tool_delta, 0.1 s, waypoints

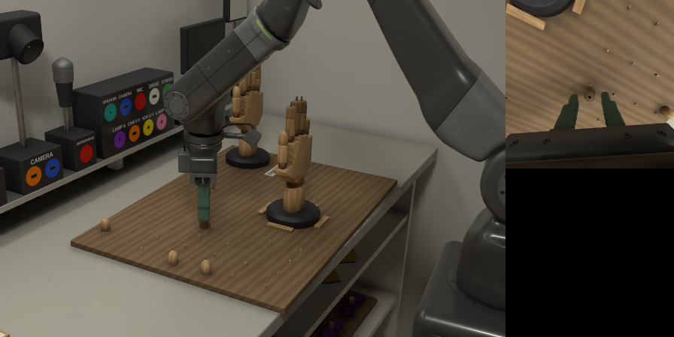R -75 535 1120, 0 100 1, 4 1 -100, 34. Base. Camera 585, 1 38 93, 100 -3 0

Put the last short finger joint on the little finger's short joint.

R500500510 B500500500
